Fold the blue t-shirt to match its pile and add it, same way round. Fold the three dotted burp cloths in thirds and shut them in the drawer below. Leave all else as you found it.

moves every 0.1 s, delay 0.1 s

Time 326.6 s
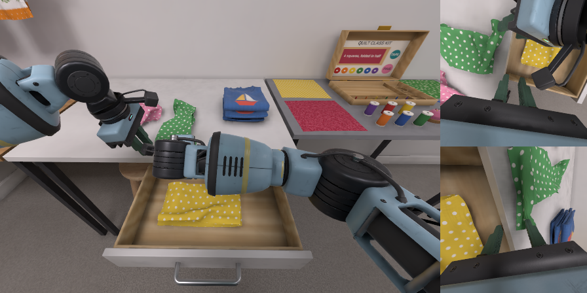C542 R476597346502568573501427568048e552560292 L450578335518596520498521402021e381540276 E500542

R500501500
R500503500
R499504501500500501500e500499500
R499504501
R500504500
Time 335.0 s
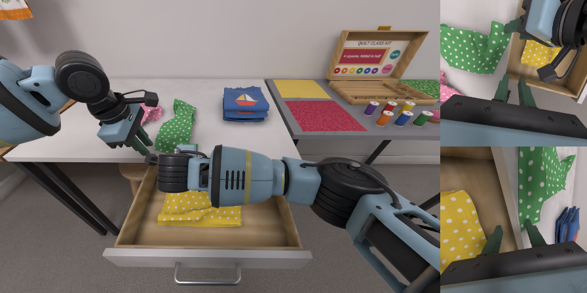C542 R477603343502567574502426567048e553565291 L450578335518596520498521402021e381540276 E500542

R501502493
R500502495
R500502496
hold
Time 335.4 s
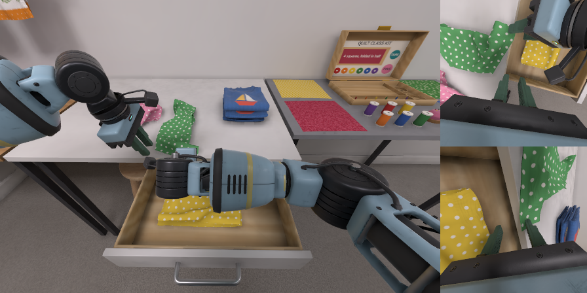C542 R478603341502567574502426567048e554565291 L450578335518596520498521402021e381540276 E500542

hold
R500502499
hold
R500501500499500500491
R500495504
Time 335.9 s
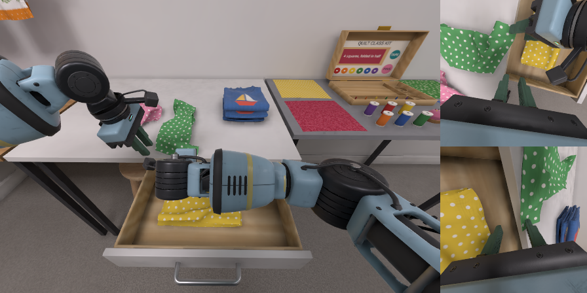C542 R478603340502567574502426567047e554565291 L450578335518596520498521402021e381540276 E500542

R501490508499500500491
R501487509
R500489507500500500491
R500493504
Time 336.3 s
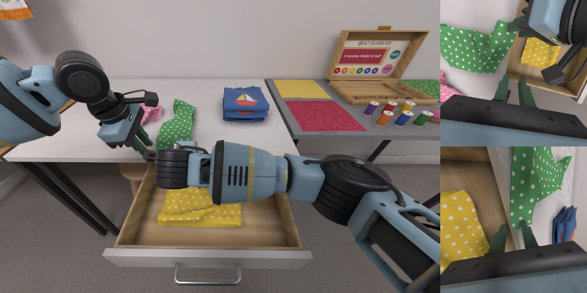C542 R478598344502568574502426568021e554562292 L450578335518596520498521402021e381540276 E500542

R500498501500500500491
hold
R500500500500500500495
hold
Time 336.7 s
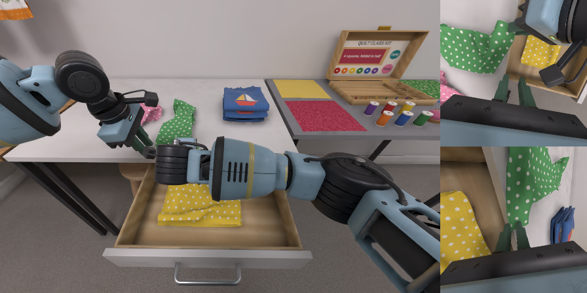C542 R478597344502568574502426568004e554562292 L450578335518596520498521402021e381540276 E500542

R500500500500500500497
hold
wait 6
R500499501500499499500 L500500500500499499523
R500497501500498498500 L500499499501498498500
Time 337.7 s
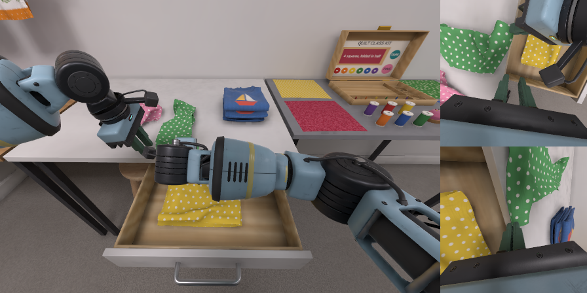C542 R478597344502568574502426568002e554562292 L450578335518596520498521402021e381540276 E500542

R500494501501496496500 L501499499502497497500
R500491501502494494500 L501499498502495496500
R501488502502493492500e502485503 L501498497502493494500
R501485503502492491500 L502497497503492493500
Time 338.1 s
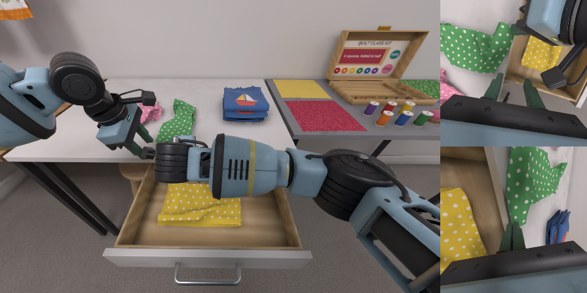C542 R478595344502567575493426566002e554560292 L451578335521595523504523403044e380541275 E500542

R500483503502491490500 L501498498504491493500
R501483503503490489500 L502498498504491492500
R501482503503490489500 L502497498504491492500
R501481503503490489500 L502497498503491492500
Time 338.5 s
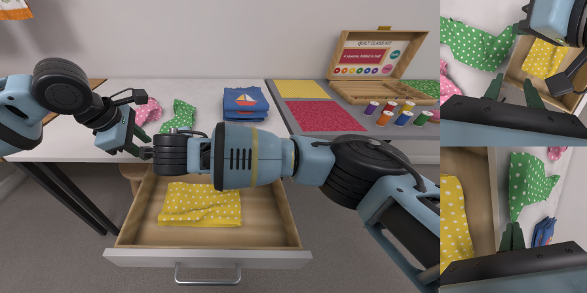C542 R478587346501563578470426561002e555551294 L451577334529590533521527406044e374543270 E500542

R501481503503490490500 L502497498503491492500
R501481503503490490500 L501498498504491492500
R501480504503490489500 L502498499504491492500
R501480504503490489500 L502498499504491493500
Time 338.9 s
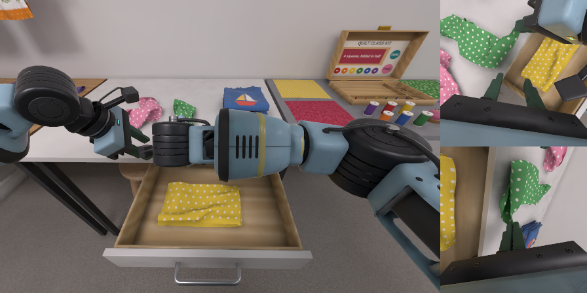C542 R479578347499560580450430551002e557544294 L452576333534584542538528412044e371545266 E500542

R501480503502491490500 L502498500504491493500
R501479503502491490500 L501499501503491492500
R501478504503490489500e504480499 L501499501503491492500
R501479504503490489500e506478498 L503498501504491492500
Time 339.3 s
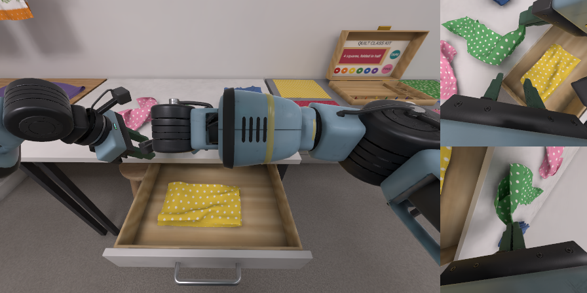C542 R479569349497557582432438540002e558536294 L453575333537578551553527420044e368547263 E500542

R502478504503490490500e505480498 L504498501504491492500
R502477504503490490500e505483498 L504499501504491492500
R501478504503490489500 L506500501504491492500
R501477504503490490500 L507498502504491493500
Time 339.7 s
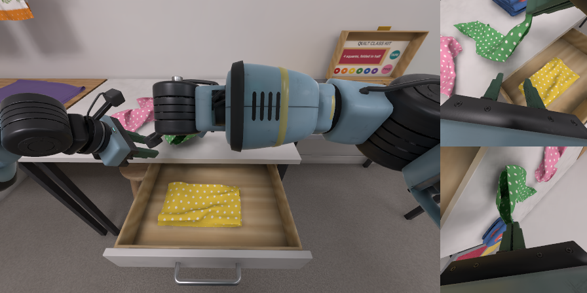C542 R480559351493554584418449526002e561528293 L454574334538570561567524430044e367549261 E500542

R502476505503491490500 L508498502503491493500
R502475505503490490500 L509499501503490492500e502505503
R502475504503490489500 L509499501504490492500e503505504
R502475504503490489500 L510499501504491492500
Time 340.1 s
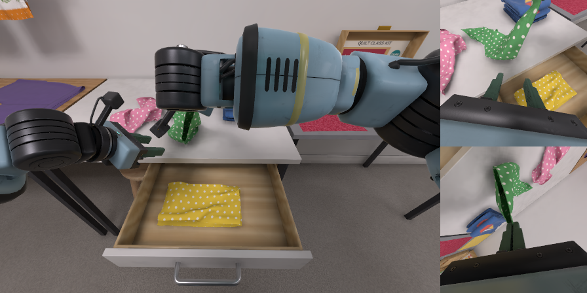C542 R481550352490552585409461513002e563522292 L458574334537563568578520440044e369551262 E500542

R502475505502491490500 L511499501504491492500
R502473505502490490500 L511498502504491493500
R502473505503490489500 L512499501504491493500
R503473505503490490500 L512499501504491492500
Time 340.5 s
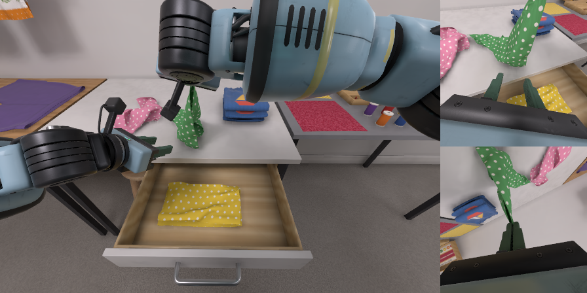C542 R482537355485551584403478496002e565514289 L463573335533553578588512454044e373556267 E500542

R502474505503490490500 L512499501504491492500
R502475505503491490500 L512499501503491493500
R502477504503493492500 L510499501503493494500
R502481503502494494500e502489495 L508499501502494495500
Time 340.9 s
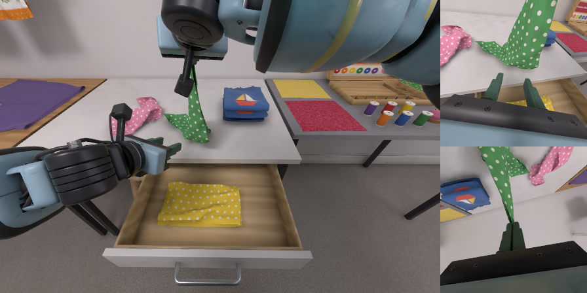C542 R483526357481550584402494481002e566509287 L468572335528545585594503467044e379562271 E500542

R501488502501496495500 L506499501502496497500
R501493501501497497500 L504500500501498499500
hold
hold
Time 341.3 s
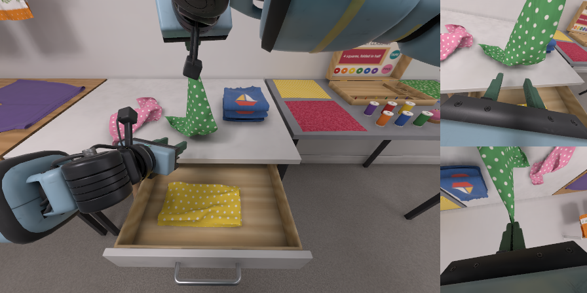C542 R483521358479550584403500476002e567507286 L470572335525543587596500472044e382564273 E500542

hold
hold
hold
hold
hold
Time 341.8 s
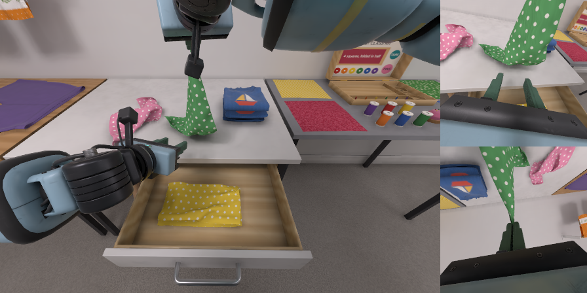C542 R483521358479550584403500476002e567507286 L470572335525543587596500472044e382564273 E500542

hold
hold
hold
R501499501500501499500 L502499500500499499506
R502499501500502499500 L504498501501498500500
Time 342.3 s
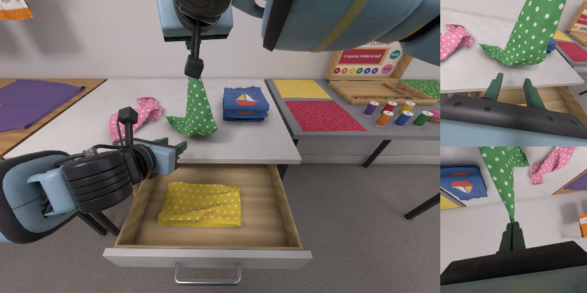C542 R483521358480550584403500476002e567507286 L471572335525543587596500472050e382564273 E500542

R503498501500504500500 L508497502501496500500
R505497502500507500500 L512496502500494500500e520499516
R508496503500509500500 L516494503500492500500e528498521
R509496503500511500500 L519493503501490500500e534500523
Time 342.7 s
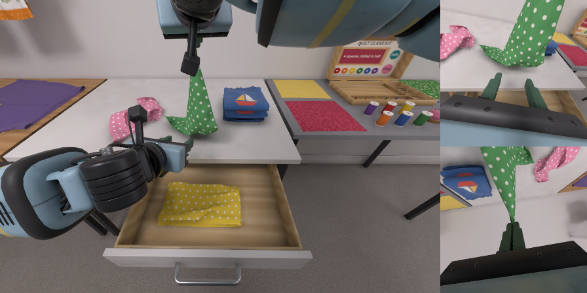C542 R485520359486550585401500484002e565506285 L475571336519542589598500479050e387564278 E500542

R509496503500512500500 L520493503501489500500
R509495502500512500500 L520491503501489500500
R509495502500512499500 L521491503501490500500
R510495503500512499500 L521492503501490501500
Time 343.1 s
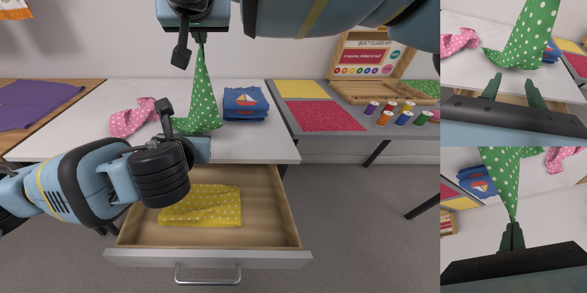C542 R490518360504551586400500504002e559503284 L485567337503541591600500497050e408564289 E500542

R509495503501512500500 L521492503501489501500
R510495502501513500500 L521491503501489500500e540492511
R510496502500513500500 L521491503501489500500e539491509
R509496502500512500500 L521492503501490500500e538487507
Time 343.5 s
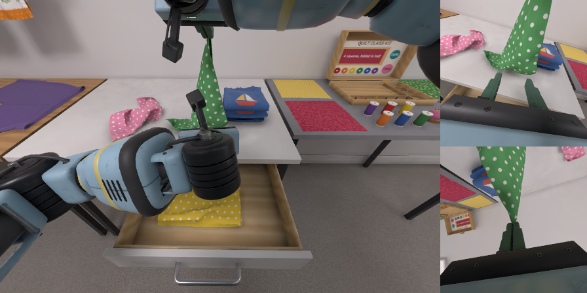C542 R494516361520550584403500523002e553502283 L494563338487540591599500514050e426561293 E500542

R509496502500512500500 L522493502501490500500e534463508
R509495502500512500500 L521492502501490500500e531443507
R509495501500512500500 L519491502501489500500e532447502
R508495501500511500500 L518492502501490500500e534459497
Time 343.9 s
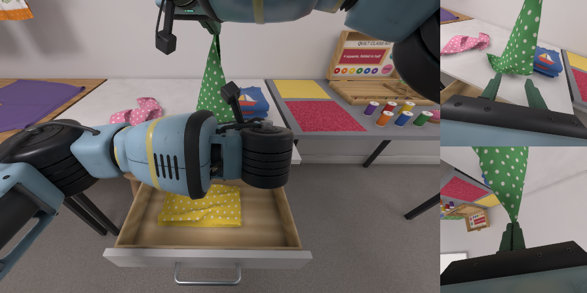C542 R498514362535550579408500540002e546502282 L503560339472538588595500530050e441542296 E500542

R507496501500510499500 L516493502501492500500e530471495
R506498501500508499500 L513495502500494499500e524482495
R504499501500505500500 L509497501499496499500e515492497
R502498501500503500500 L505498500500497500500e509497498
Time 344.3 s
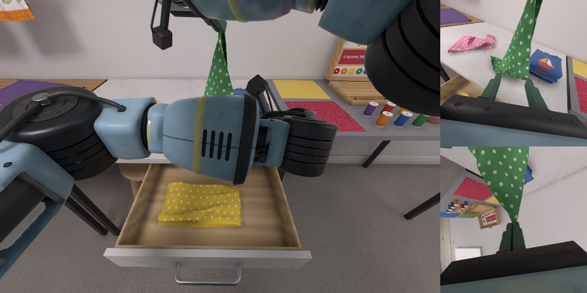C542 R501513362544550574414501551002e540502281 L509557340464538585592499539050e452532293 E500542

R501499500 L502499500e504499499
Le501496499
hold
R500500501
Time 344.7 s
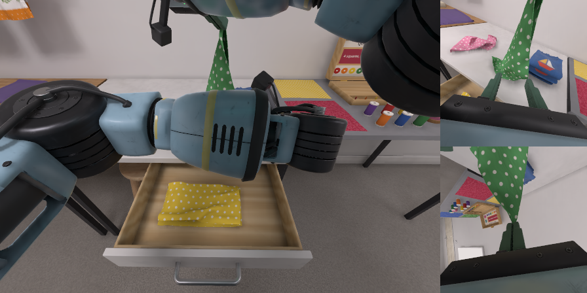C542 R501512362545550574414501552002e540502280 L510557340462537585591500541050e453532293 E500542

hold
hold
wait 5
R500497499 L500497500
R500490499501500500500e499491497 L500490500e500492499
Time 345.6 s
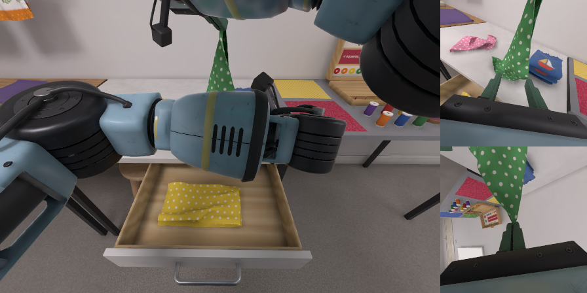C542 R501513362545550574414501552002e539502280 L510557340462537585591500541050e453532293 E500542

R500484499e498485496 L500484499e500485497
R500483499e497484497 L500484499e500483497
R500491501e497490499 L500491500e500489498
R500499502 L500498501
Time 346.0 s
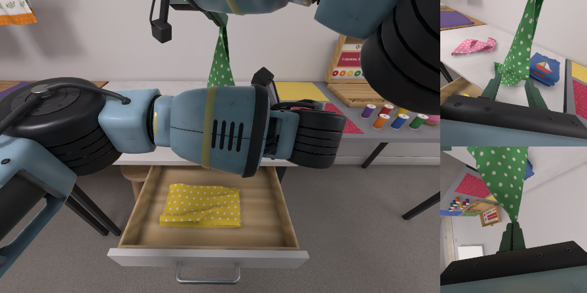C542 R501511364545549574414500552002e539502281 L510556341463537585591499541050e453531294 E500542

hold
hold
hold
hold
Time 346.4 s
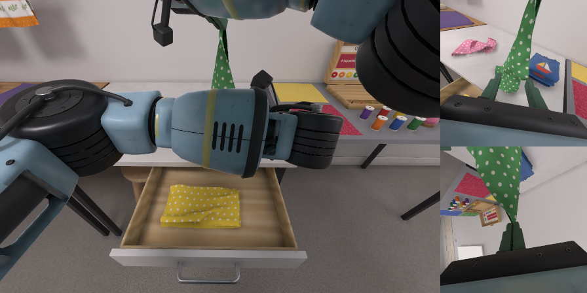C542 R501512364545549574414500552002e539502281 L510557341462537585591500541050e453532294 E500542

hold
hold
hold
hold
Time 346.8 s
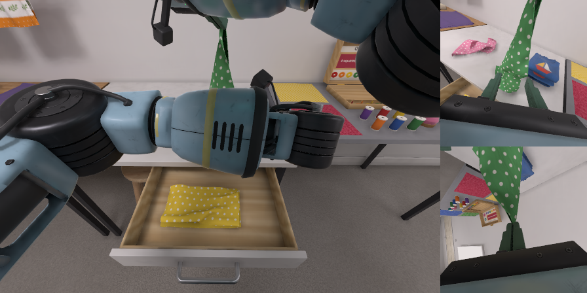C542 R501512364545549574414500552002e539502281 L510557341462537585591500541050e453532294 E500542

hold
hold
hold
hold
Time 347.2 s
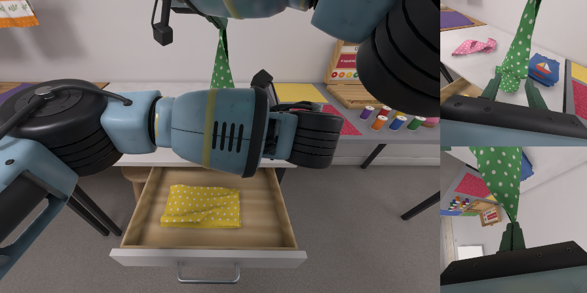C542 R501512364545549574414500552002e539502281 L510557341462537585591500541050e453532294 E500542

hold
hold
hold
hold
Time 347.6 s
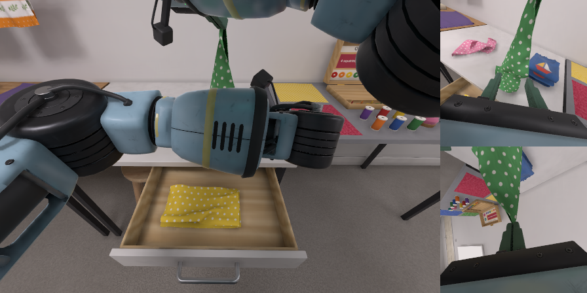C542 R501512364545549574414500552002e539502281 L510557341462537585591500541050e453532294 E500542

hold
R501497499 L501497500500501500500
R502494499500501500500 L503494499e501490499
R505488498 L505489498500502500500e502481496
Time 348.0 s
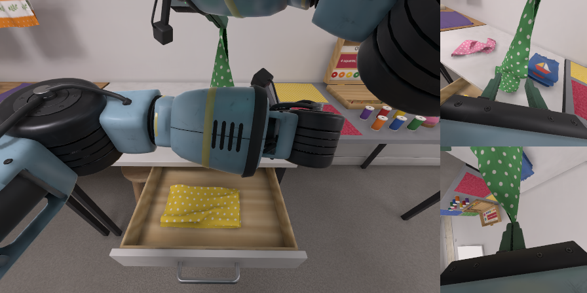C542 R501511364545549574415500552002e539502280 L510556341463537585592500540050e453530293 E500542

R506483496501501500500 L507484496500503500500e503478495
R508478495502501499500 L509480495501504500500e503474493
R509476495502501499500 L511477495501505501500e503471491
R510474496502501499500 L511475494500505501500e503474491
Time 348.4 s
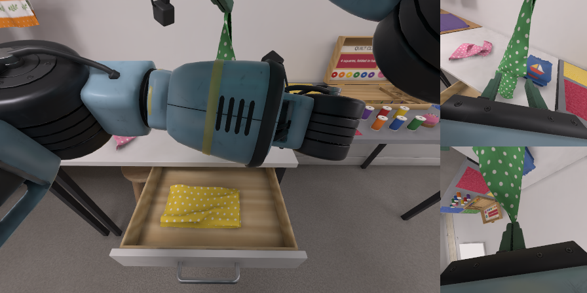C542 R504502362547547575415500553002e540498278 L514547339468536588594500534050e455519290 E500542

R510474496502501499500 L510475494500505500500e501478492
R509474495502501499500 L510476495501505500500
R509475495502501499500 L510476495501505500500
R509477496502501499500 L510478496501505500500
